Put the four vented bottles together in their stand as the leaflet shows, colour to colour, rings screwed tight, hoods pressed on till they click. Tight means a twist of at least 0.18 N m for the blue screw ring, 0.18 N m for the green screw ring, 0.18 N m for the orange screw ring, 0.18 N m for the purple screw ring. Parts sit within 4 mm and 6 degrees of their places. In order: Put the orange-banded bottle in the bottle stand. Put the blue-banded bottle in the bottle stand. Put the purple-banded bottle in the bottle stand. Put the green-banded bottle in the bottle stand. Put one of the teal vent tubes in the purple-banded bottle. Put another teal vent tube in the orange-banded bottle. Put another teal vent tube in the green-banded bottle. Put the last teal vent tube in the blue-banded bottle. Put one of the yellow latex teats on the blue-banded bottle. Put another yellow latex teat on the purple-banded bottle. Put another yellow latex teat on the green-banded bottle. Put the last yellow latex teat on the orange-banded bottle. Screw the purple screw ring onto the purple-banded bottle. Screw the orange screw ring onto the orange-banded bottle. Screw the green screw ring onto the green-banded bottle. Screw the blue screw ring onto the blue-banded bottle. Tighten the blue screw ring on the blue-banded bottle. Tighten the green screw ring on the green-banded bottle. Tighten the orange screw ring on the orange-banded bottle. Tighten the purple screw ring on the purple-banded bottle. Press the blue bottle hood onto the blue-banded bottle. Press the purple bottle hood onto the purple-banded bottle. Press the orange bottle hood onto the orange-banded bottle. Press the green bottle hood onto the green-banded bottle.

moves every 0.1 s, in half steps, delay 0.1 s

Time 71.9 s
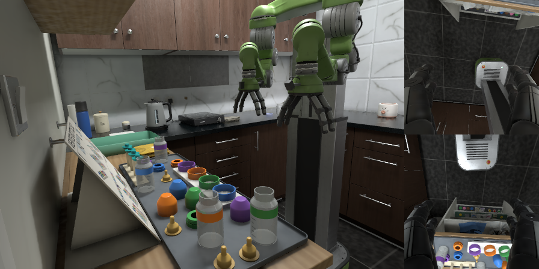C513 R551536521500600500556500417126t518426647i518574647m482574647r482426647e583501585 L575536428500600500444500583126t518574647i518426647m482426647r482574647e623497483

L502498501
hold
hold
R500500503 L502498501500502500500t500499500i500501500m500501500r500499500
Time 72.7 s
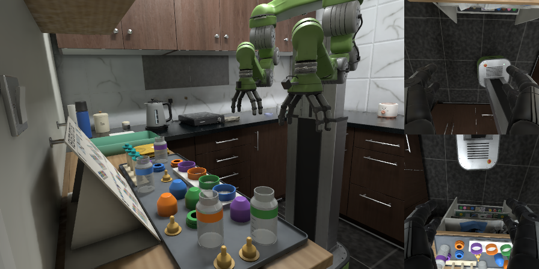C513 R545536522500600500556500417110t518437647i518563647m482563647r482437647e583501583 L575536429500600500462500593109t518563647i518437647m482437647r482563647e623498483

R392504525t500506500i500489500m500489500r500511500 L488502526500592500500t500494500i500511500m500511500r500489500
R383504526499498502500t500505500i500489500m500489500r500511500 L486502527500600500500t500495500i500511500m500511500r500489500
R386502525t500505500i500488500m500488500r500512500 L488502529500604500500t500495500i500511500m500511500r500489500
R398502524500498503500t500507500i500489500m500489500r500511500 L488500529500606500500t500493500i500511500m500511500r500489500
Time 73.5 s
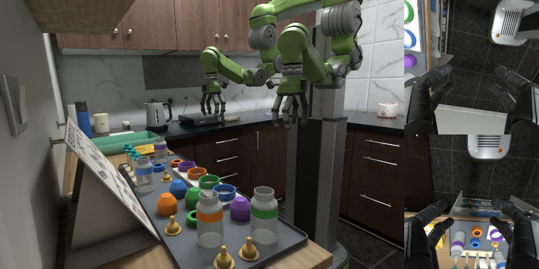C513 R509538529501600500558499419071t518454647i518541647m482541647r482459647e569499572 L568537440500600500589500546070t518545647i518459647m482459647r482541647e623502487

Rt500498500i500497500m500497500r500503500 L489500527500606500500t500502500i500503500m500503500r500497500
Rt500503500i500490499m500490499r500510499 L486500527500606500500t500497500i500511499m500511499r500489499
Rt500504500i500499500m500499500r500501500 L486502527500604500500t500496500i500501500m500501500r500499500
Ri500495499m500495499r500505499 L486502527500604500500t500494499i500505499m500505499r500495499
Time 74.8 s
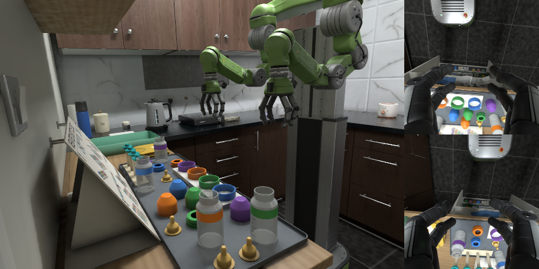C513 R509538529500600500558500419060t518462647i518538646m482538646r482462646e569499572 L563538450500600500554500416059t518537646i518463646m482463646r482537646e623503490

L503496502
hold
hold
hold
B502500499
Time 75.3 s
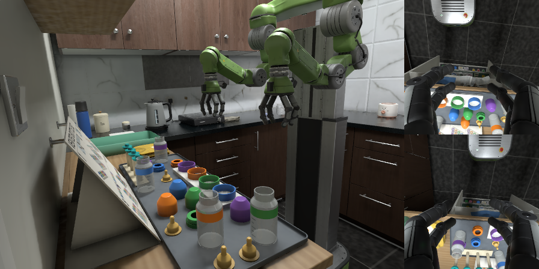C513 R510538529500600500558500419060t518462647i518538646m482538646r482462646e569499572 L563537451500600500554500416059t518537646i518463646m482463646r482537646e623503490

B510501498
B521503496
B531505493
B540506490
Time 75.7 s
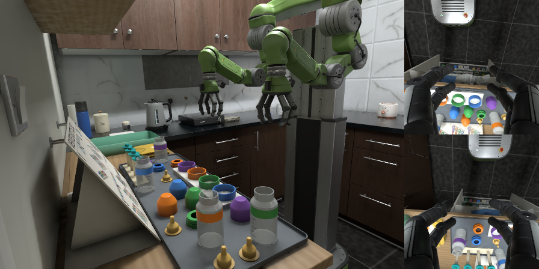C513 R505537527500600499557500418060t518462647i518538646m482538646r482462646e564500567 L557537448500600499553500415059t518537646i518463646m482463646r482537646e617503485

B548507489
B553508488
B555508488
B554507488
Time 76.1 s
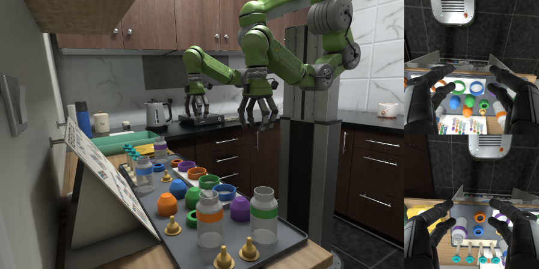C513 R487538515500600500554500416060t518462647i518538646m482538646r482462646e548500555 L536538434501600500550500414059t518537646i518463646m482463646r482537646e599503471

B552507488
B547506489
B540506491
B531505493
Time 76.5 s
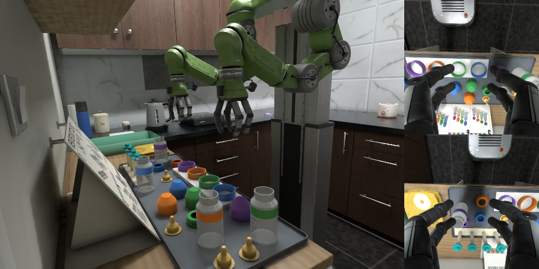C513 R470538506500600500552500414060t518462647i518538646m482538646r482462646e534499544 L517538423501600500548500412059t518537646i518463646m482463646r482537646e581503458

B521503495
B510501498
hold
hold
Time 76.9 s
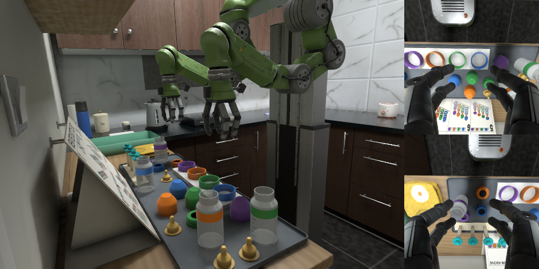C513 R466538503500600500551500414060t518462647i518538646m482538646r482462646e530499541 L512538421501600500547500412059t518537646i518463646m482463646r482537646e577502455

hold
hold
hold
hold
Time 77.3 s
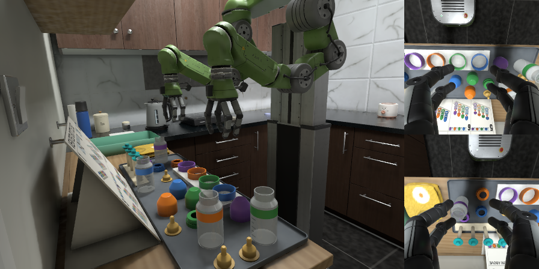C513 R467538504500600500551500414060t518462647i518538646m482538646r482462646e529499541 L513537421500600500547500412059t518537646i518463646m482463646r482537646e576503455

hold
hold
hold
L501498488
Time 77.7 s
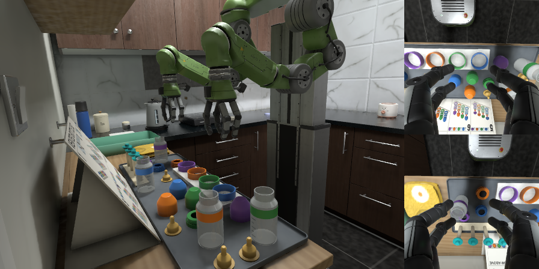C513 R466538504500600500551500414060t518462647i518538646m482538646r482462646e530499541 L513537421500600500547500412059t518537646i518463646m482463646r482537646e576503455

L495500471500498500500
L488500440502496501500e472490473
L484500414499496502500e462484460
Re500502500 L480498393499494502500e457476448
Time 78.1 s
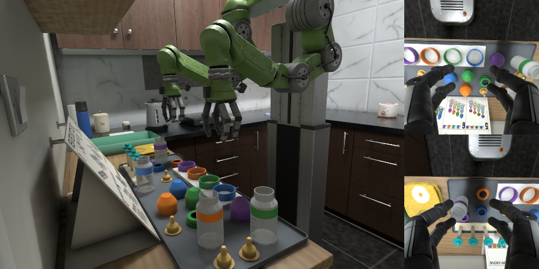C513 R466538504500600500551500414060t518462647i518538646m482538646r482462646e529499541 L511537410500600501549500413059t518537646i518462646m482462646r482537646e571501449

L478500382499494502500
L479508374499492502500
L479524374496492502500
L479546384496494502500
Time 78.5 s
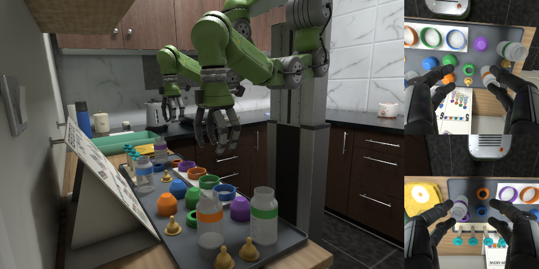C513 R466538504500600500551500414060t518462647i518538646m482538646r482462646e530500541 L506540384501600501553501415059t518537646i518462646m482462646r482538646e560498434

L482562400496496502500
L489558430496496502500
L493540457
L499518482
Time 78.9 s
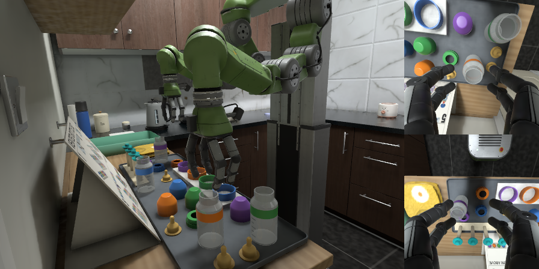C513 R466538503500600500551500414060t518462647i518538646m482538646r482462646e530500541 L503552367501600501555501417059t518537646i518462646m482462646r482538646e554500423

hold
hold
hold
hold
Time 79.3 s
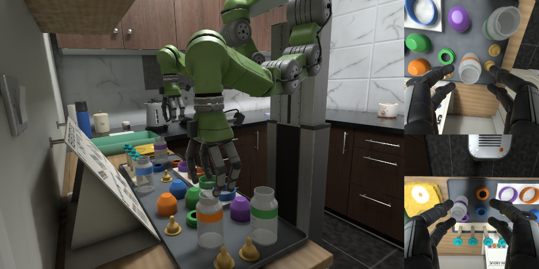C513 R466538504500600500551500414060t518462647i518538646m482538646r482462646e530500541 L503552367500600500555500417059t518537646i518462646m482462646r482538646e555501423

L499500502
L496510502
L490528500
L490548500
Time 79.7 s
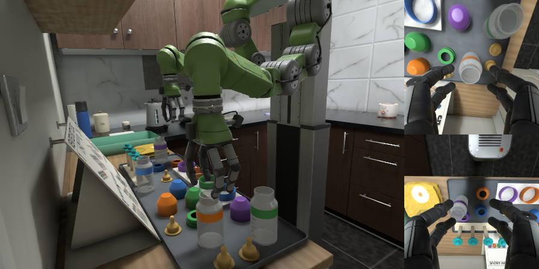C513 R466538504500600500551500414060t518462647i518538646m482538646r482462646e530500541 L501556367500600500555500417059t518537646i518462646m482462646r482538646e554501423

L496562502
L500560503
L503546502
L502526501t500495500i500505500m500505500r500495500
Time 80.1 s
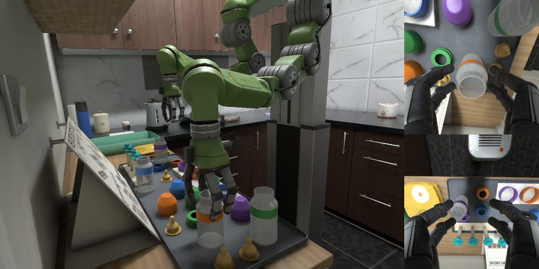C513 R466538504500600500551500414060t518462647i518538646m482538646r482462646e530500541 L501567367500600500555500417059t518537646i518462646m482462646r482538646e554505423

L503514502t500489500i500511500m500511500r500489500
L503506502t500488500i500512500m500512500r500488500
Lt500496500i500504500m500504500r500496500
L500500503t500498500i500505499m500505499r500495499
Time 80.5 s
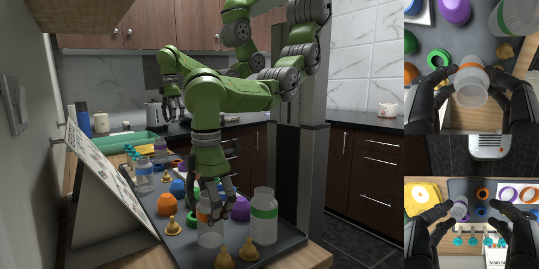C513 R466538504500600500551500414060t518462647i518538646m482538646r482462646e530500541 L501569367500600500555500417043t518529647i518470647m482470647r482530647e554506423

Lt500494498i500511497m500511497r500490497
L501492506t500491497i500515496m500515496r500486496
L500476510m500513496
L498452529i500513497
L496430558m500512497
